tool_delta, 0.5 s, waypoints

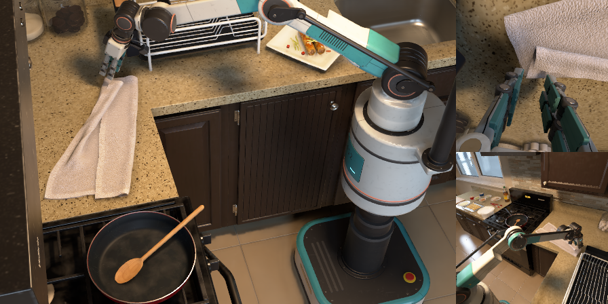R -382 1453 1679, -34 93 12, -36 -1 -93, 33. Camera 2446, 0 74 67, 100 -1 0

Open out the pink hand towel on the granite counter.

R509508514496501486500
